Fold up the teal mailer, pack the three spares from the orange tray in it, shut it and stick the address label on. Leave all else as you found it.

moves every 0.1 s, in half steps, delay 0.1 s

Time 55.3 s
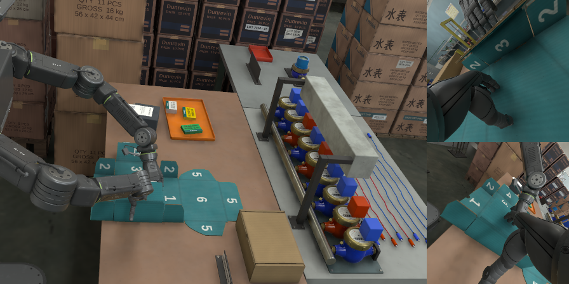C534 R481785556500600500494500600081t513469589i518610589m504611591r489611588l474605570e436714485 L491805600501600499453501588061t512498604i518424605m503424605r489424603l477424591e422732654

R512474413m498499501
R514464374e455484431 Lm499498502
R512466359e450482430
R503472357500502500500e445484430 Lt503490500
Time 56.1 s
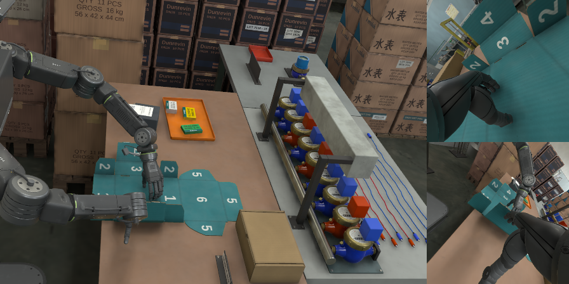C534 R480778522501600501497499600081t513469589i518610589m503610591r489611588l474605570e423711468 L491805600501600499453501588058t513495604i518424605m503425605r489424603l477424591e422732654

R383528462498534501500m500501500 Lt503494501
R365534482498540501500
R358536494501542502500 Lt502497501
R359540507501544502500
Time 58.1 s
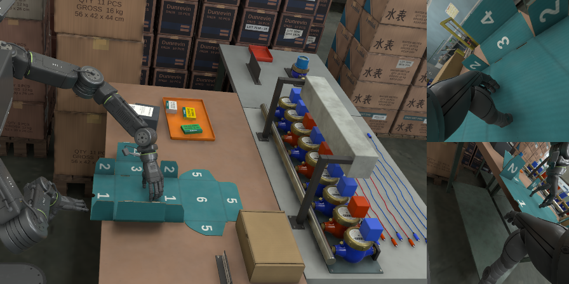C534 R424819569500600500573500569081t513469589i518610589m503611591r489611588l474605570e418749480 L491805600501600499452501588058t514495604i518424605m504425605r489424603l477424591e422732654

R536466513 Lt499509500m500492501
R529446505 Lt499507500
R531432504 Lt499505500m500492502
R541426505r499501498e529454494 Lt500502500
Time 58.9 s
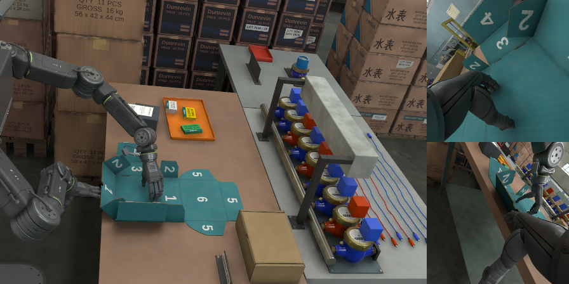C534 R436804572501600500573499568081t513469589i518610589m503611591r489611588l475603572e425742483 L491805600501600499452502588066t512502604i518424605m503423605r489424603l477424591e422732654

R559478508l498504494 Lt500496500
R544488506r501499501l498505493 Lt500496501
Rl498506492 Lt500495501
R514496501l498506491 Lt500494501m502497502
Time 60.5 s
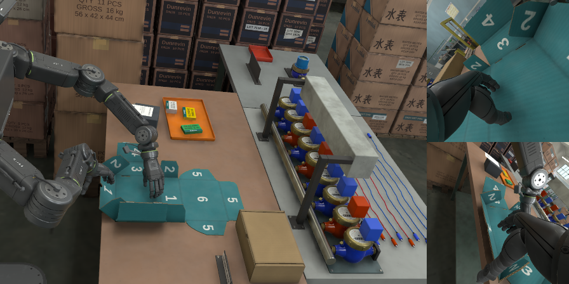C534 R449784576500600499554501584081t513484600i518584605m503585605r489586602l477582589e432725483 L491802602500600500452500588054t513490604i518424605m504423606r489424603l477424591e422730656

R618474547503440498500t500508503i500497500m500495500r500495500 L506390548504516495500t500506500m499501499
R620496553503454498500t500512502l500499501 L511410559504526491500
R613526557503472498500t500506502i500498501 L516438572507540484500t500503500
R604552558t500513503i500492501m500496500l500499500 L522460585509550480500
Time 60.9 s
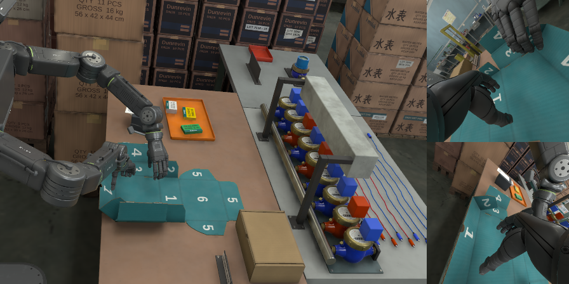C534 R468781583500600499525501597071t513496605i518579605m503579605r490580602l477581589e439715491 L493785609504600501460500592059t513496605i518424605m503424606r489424603l477424591e421720663

R582578548502494499500t500502499i500499500m501500500 L524476593510558478500
R558596537t500501499i500502499m500501500 L523484594510562475500
R533602522 L515490570509548480500
R514600510t499500500i500499500m500499500l499503499e492564547 L507494542
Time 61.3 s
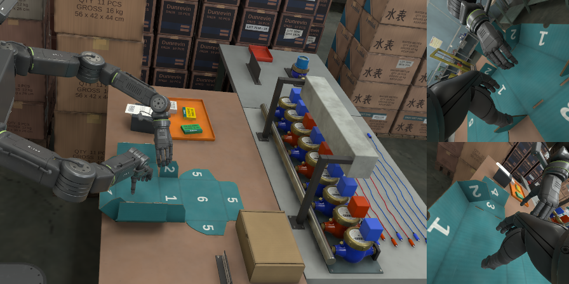C534 R481792591500600500521500598065t513500605i518577605m504578605r489579602l478577591e443723505 L498781624516599503489499599060t513496605i518424605m503424605r489424603l477424591e420721664

R502588503t500501500i500501500m500501500e489554535
R496574498m500501500e489548528 L498498504501504497500
R496550498m500501500e491532520
hold
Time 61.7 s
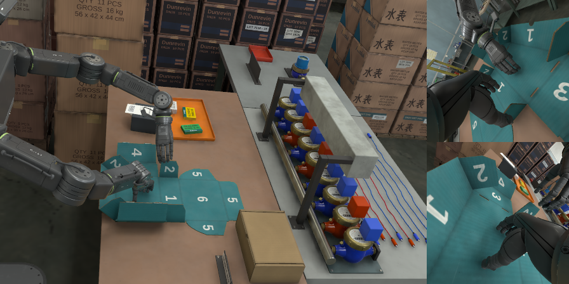C534 R483805592500600500521500598066t513500605i518578605m504578605r489579602l477580590e441732512 L499781627521598503498497600060t513496605i518424605m503424605r489424603l477424591e421722663

L497500499500500500500
Rt500501500
hold
hold
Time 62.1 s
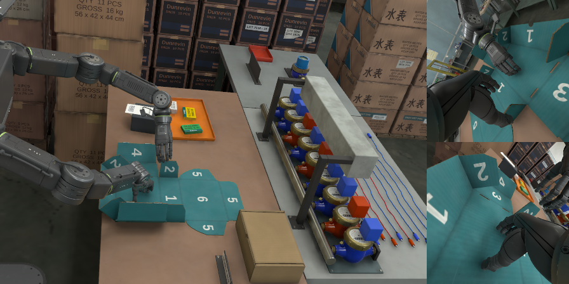C534 R483805592501600500521499598067t513499604i518578605m504578604r489579602l477580590e441732513 L498781627521598503498497600060t513496605i518424605m503424605r489424603l477424591e421722663

Rt500502500 L502500499
Rm499502502
Rm499503502
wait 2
Rt500503501
Rm499504502
hold
Rt500504500
Rm499505502
hold
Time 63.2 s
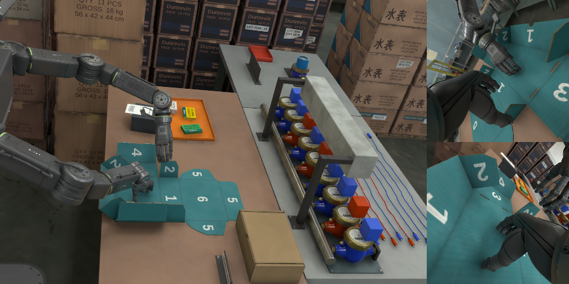C534 R483805592501600501521499598067t513499604i518579605m504578605r489579602l477580590e441732513 L498781627521598503498497600060t513496605i518424605m503424605r489424603l477424591e421722663

Rt500504501
hold
Rt500504501m499505502
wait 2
Rm499506502
hold
Rt500504501 L501504502
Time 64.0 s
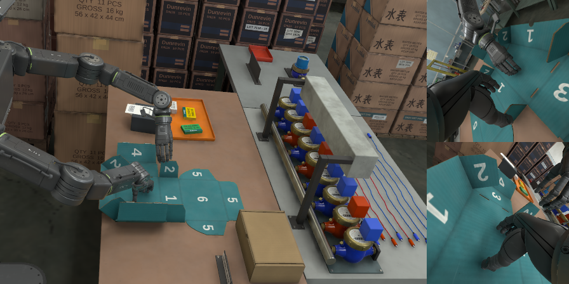C534 R483805592501600501521499598066t513500605i518579605m504578605r489579602l477580590e441732512 L498781627521598503498497600060t513496605i518424605m503424605r489424603l477424591e421722663

L506520501
L513540502
Rt500504500m498507501 L518556503500498500500
L521562504
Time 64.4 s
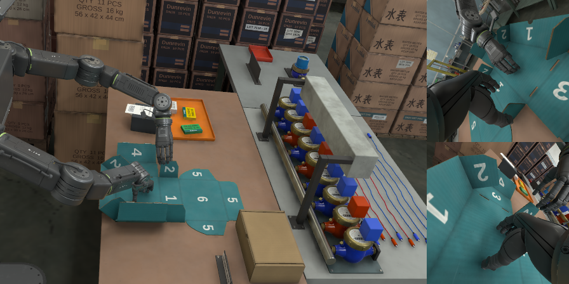C534 R483805592501600501521499598066t513500605i518579605m504578605r489579602l477580590e441732512 L499784627521598503498498600060t513496605i518424605m503424605r489424603l477424591e422723661

L515550502
L510532501
hold
hold
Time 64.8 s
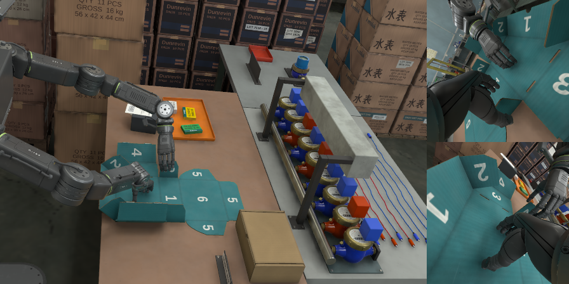C534 R483805592501600501521499598066t513500604i518579605m503579605r489579602l477580590e441732512 L501791627521598503497498600060t513496605i518424605m503424605r489424603l477424591e424728652

hold
hold
L500500500
Rm498507501
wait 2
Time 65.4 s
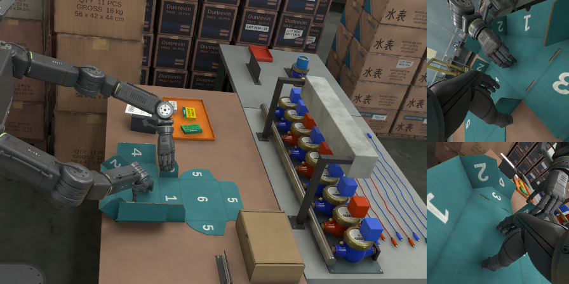C534 R483805592501600501521499598066t512500604i518579605m503578605r489579602l477580590e441733512 L502791627521598503497497600060t513497605i518424605m503424605r489424603l477424591e424728652

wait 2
Lt500498500i500503500m500502500r500501500l500502500
Lt500495500i500506500m500505500r500504500l500505500
Li500506500l500505500
Lt500496500i500506500m500505500r500504500l500502499
Rm498508501 Lt500496500i500506500m500505500r500505500
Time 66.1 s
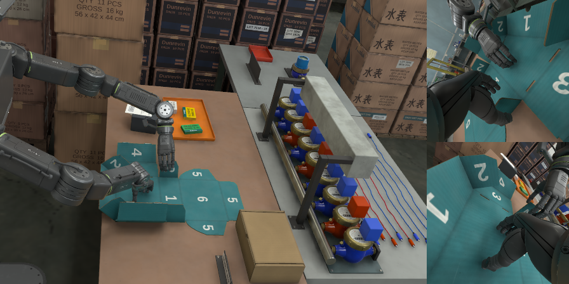C534 R483805592501600501521499598066t512500604i518579605m503578605r489579602l477580590e441732512 L502791627521598503497497600051t513493605i518430605m503428606r489427602l477430593e424728652

Lt500496500i500505500m500505500r500505500
Lt500496500i500505500m500505500r500505500l500502499
Lt500496500i500505500m500505500r500505500l500505500
Lt500496500i500504500m500506500r500505500l500506500
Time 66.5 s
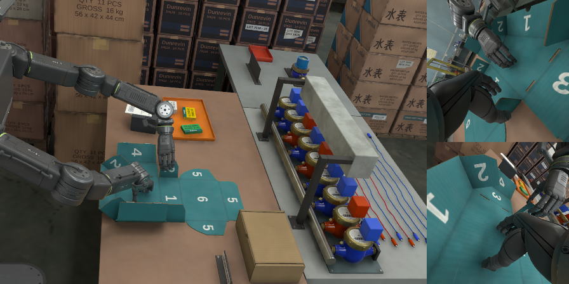C534 R483805592501600501521499598066t512500604i518579605m503579605r489579602l477580590e441732512 L502791627521598503497497600041t513488605i518436605m503434606r489433603l477431592e424728652

Lt500496500i500504500m500506500r500506500l500506500
Rt501504501 Lt500496500i500504500m500506500r500506500l500505500
Lt500496500i500504500m500506500r500506500l500505500
Lt500495500i500504500m500506500r500506500l500505500
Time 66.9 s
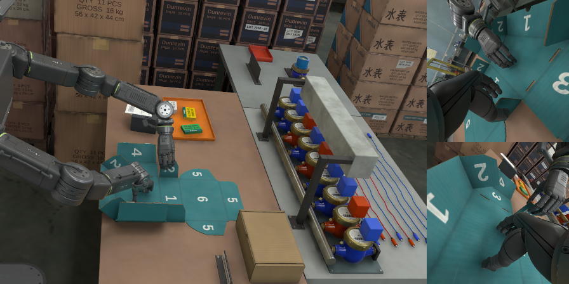C534 R483805592501600501521499598066t512500604i518579605m503579605r489579602l477580590e441732512 L502791627521598503497497600030t513484605i518442605m503442606r490440603l477438592e424728652

Rm499508501 Lt500495500i500504500m500506500r500506500l500505500
Lt500495500i500504500m500506500r500506500l500505500
Lt500495500i500504500m500506500r500506500l500505500
Lt500495500i500504500m500506500r500506499l500505500
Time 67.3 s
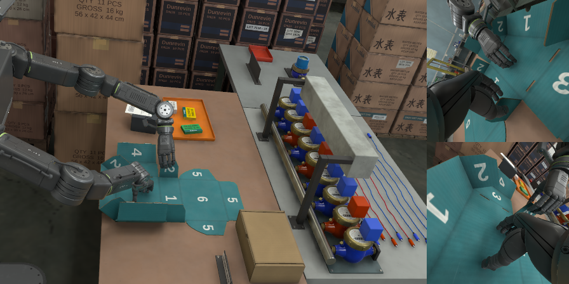C534 R483805592501600501521499598066t513500605i518579605m504579605r489579602l477580590e441732512 L502791627521598503497497600018t513478605i518447605m503449606r489448603l477445592e424728652

Rm498508501 Lt500495500i500504500m500506500r500506499l500505500
Lt500494500i500505500m500506499r500506500l500505500
Rt500503500 Lt499494500i500505500l500505500
Lt500494500i500505500r500503500l500505500
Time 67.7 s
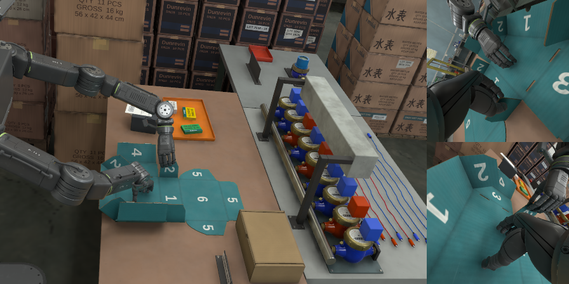C534 R483805592501600501521499598066t513500605i518579605m504579605r489579602l477580590e441732512 L502791627521598503497497600006t513472605i518452605m503457606r489455602l477451592e424728652

Lt500499500i500505500
Lt501493498i500502499m500502499r500504500l500506500
Lt501486495i500505497m500504498
Lt502481492i499507496m501506497
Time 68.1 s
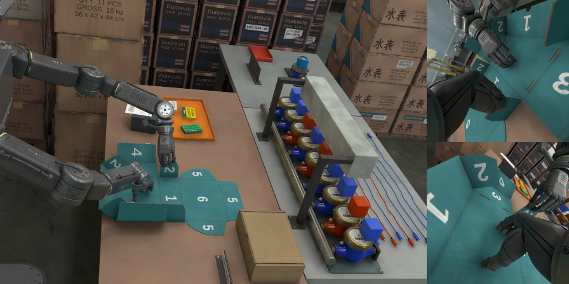C534 R483805592501600501521499598066t513500604i518579605m503579605r489579602l477580590e441732512 L502791627521598503497497600000t513470605i518456606m503458605r489459602l476457592e424728652

Lr501504498
Li499509497m501507497
Lt501483493
hold
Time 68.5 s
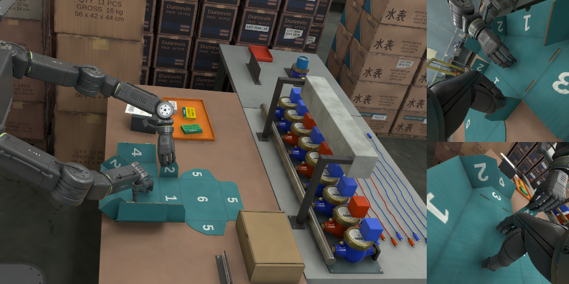C534 R483805592501600501521499598066t513500604i518579605m503579605r489579602l477580590e441732512 L502791627521598503497497600000t513468604i517456605m504458605r489460603l477460592e424728652

hold
Rm498509500
L493502500
L486504499
Rm498508501 L476504499e486494546
L467504497
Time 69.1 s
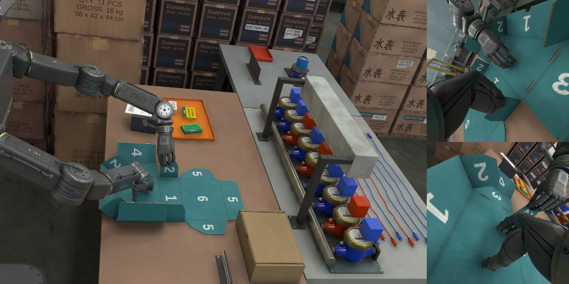C534 R483805592501600501521499598067t513500604i518579605m503580605r489579602l477580590e441732512 L501791627521598503497497600000t513468604i517457605m504458605r489460602l477460592e423728654

L456506494
Rm499506501 L446512493
L438520491
Rm499505502 L434528492t504481493i500506497r500502499
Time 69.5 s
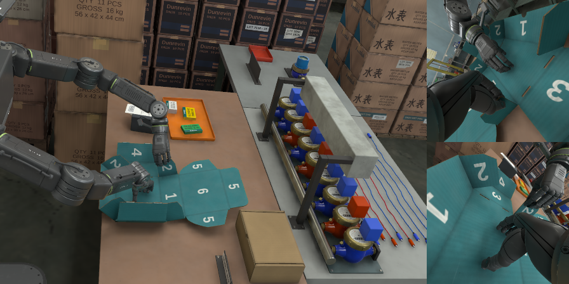C534 R483805592501600501521499598067t513500604i518579605m503581605r489579602l477580590e441732512 L496791627522598504497497600000t511469604i517457605m504459605r490461602l477460592e420726663

L435540491
Rm499504502 L443550491t506481493
L451558493
L462562495
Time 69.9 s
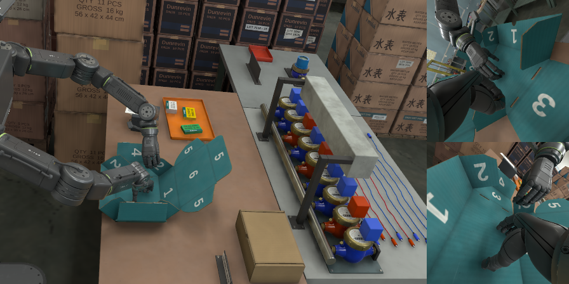C534 R483805592501600501521499598067t513500604i518579605m503581605r489579602l477580590e441733512 L487795625522597504497497600000t510469605i518457605m504459605r489460602l477460592e414727671

Rm499503501 L473562498
Rm500503501 L484556501
L493542500499498503500t506481492r501503499
Rm500502502 L497528502
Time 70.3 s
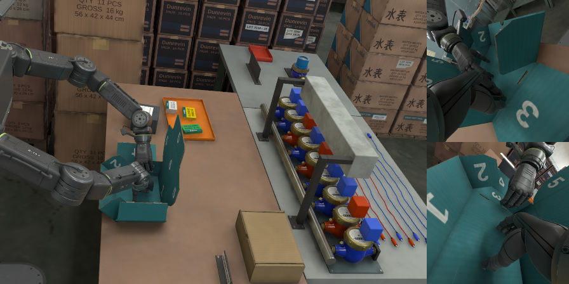C534 R483805592501600501521499598067t513500604i518579605m503581605r489579602l477580590e441733512 L482803624522598503497497600000t512469605i518457605m504459605r489460602l477460592e412732672

hold
hold
Rt500503501m500501501
Rm500500501 Lt503480492i499506497
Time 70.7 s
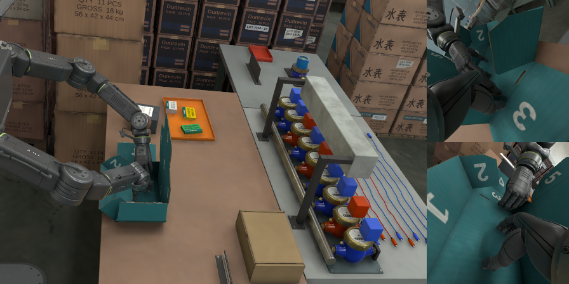C534 R483805592501600501521498598067t513500604i518579605m503581606r489579602l477580590e441733512 L482805624521598503497498600000t512469605i518458604m504459605r489461602l477460592e412733671

R496518498t500501501i500502500m500503501r500502500l500502499
R497482495t500494500i500506501m500509501r500507500l500506497
R498440492499498503500t500487497i500513498m501517499r500513499l500510494
R489406493499500503500t501480492i500515494m501520495r500515496l500514491
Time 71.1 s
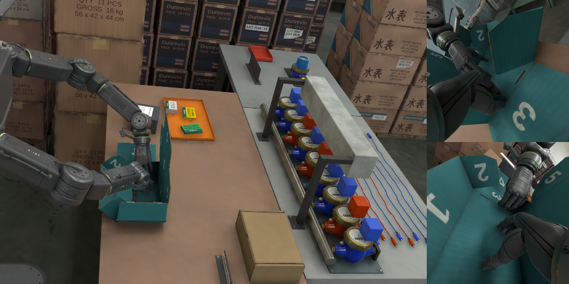C534 R482804591501600500521499598076t512497605i518584606m503586606r489584602l477583588e441732512 L482805624521598503497498600000t511469604i517458604m504459605r489460602l477460592e412733671

R471390495498506501500t501481491i500515491m500516490r500514493l499515489e512422455
R437412497498516501500t499483489i500518488m500511489r500516489l498514488e508420453
R406442499498528501500t499487490i500514489m500510490l497512488e502436454
R377470503499536503500i500509492r500509494
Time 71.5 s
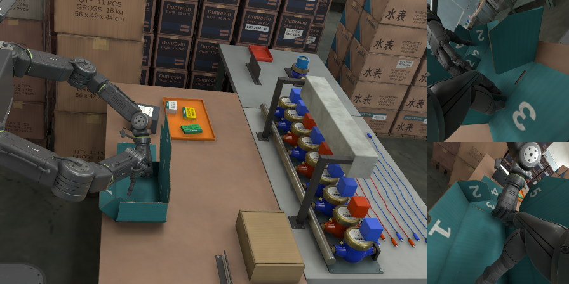C534 R477789590501600500525500597081t513474594i518604595m503605596r489604593l476600576e443722506 L482805624521598503497498600000t511469604i517458604m504459605r489460602l477460592e412732672

R359484504501542502500r500505496l499504496
R353490506501544502500l500502498
R352494507503546501500
R356500507502544499500
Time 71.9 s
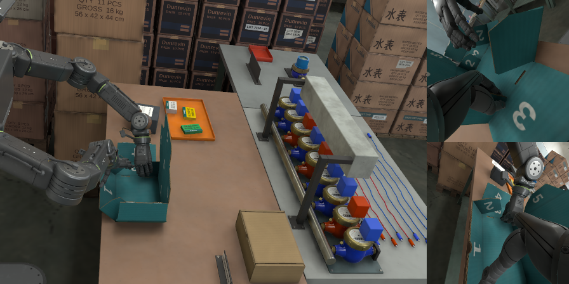C534 R456787591500600499545501589081t512469589i518610590m503611591r489610588l474605570e441720499 L482805624521598503497498600000t511469604i517458604m504459605r489460602l477460592e412732672

R359510504502542499500e486570516
R372530499503532501500e481574523
R387554497503522501500e478576521
R415582496e472578515
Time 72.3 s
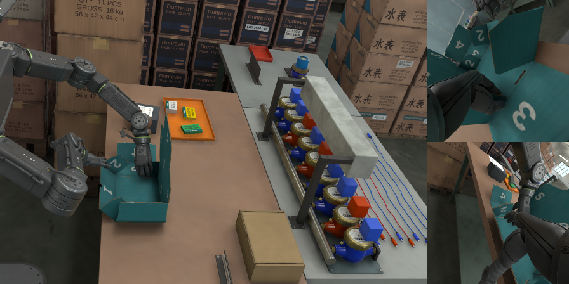C534 R435789591500600500563500578081t512469589i518610590m503611591r489611588l474605570e439731500 L482805624521598503497498600000t511469604i517458604m504459605r489460602l477460592e412732672

R446602496e469572510
R487588501
R524558504
R550518509
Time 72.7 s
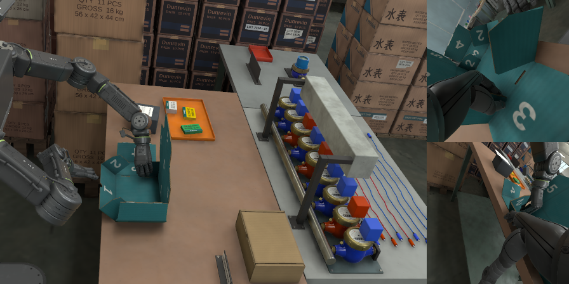C534 R427802591500600500566500576081t512469589i518610590m503611591r489611588l474605570e434742502 L482805624521598503497498600000t511469604i517458604m504459605r489460602l477460592e412732671

R565488509
R573476511
R576478512e519462505 L498518504503500501500
R557486509e516472507 L497516502510498494500
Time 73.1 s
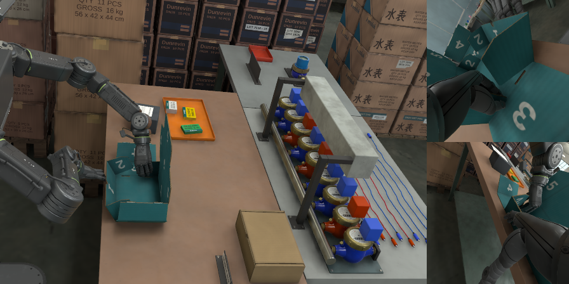C534 R436802592500600500565500576081t512469589i518610590m503611591r489611588l475604571e436740502 L482805624521598503497498600000t511469604i517458604m504459605r489460602l477460592e412732671

R536492506 L496516500521494485500e502476511
L493516500527492472500e498466520
L491518501525494461500e496460524
R504500502l499503495 L488518500517496459500e491468524
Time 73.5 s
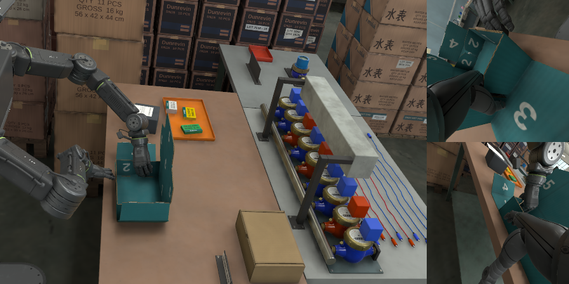C534 R442801593500600500565500576081t512469589i518610590m503611591r489611588l475603572e437736503 L482805624530594514493488599000t511469605i517459603m504459605r489461602l477460592e412729673

Rl498504495 L489516502512498462500e488480522
Rl498504494 L489516502507500465500e485494518
L489516502504502469500
L489516502502502477500
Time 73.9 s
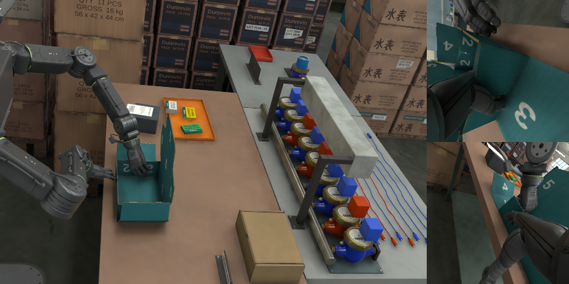C534 R442801593500600500565500576081t512469589i518610590m503611591r489611588l475604571e438737503 L482805624549585521488483598000t511470605i517459603m504459605r489461602l477460592e411724677

hold
hold
L494514501
Rl498504494
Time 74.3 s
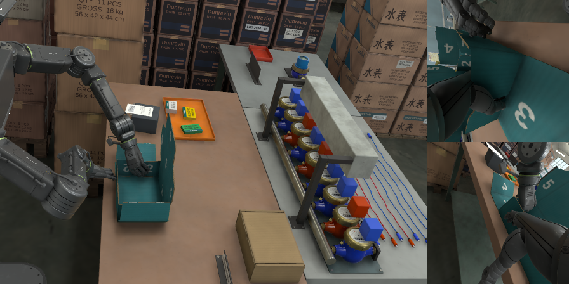C534 R442801593500600500566500576081t512469589i518610590m503611591r489611588l475604572e437737503 L482805624554582520488484598000t511470605i517459603m504460605r489461602l477460592e409725679

Rl498504493
R498498497
R486490466500494500500l498505492
R472482428500486500500
R473472392500478500500l498505492e472450390
R485468373500472500500l500500501e462430370
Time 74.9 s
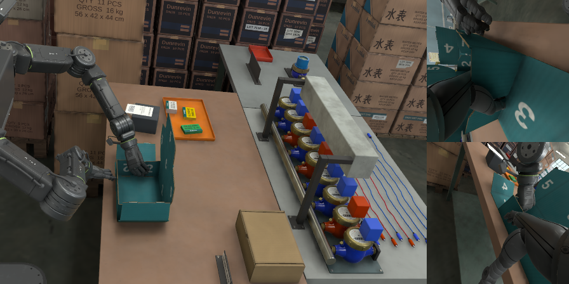C534 R441800589500600500564500577081t512469589i518610590m503611591r489611588l474607567e437735498 L482805624554582520488484598000t511470605i517459603m504460605r489461602l477460592e409725679

R503464364500470500500l501498503e454410369
R517462360498468501500e444402375
R526460359498468501500e436396385
R530460359499468503500l500499501e426400395
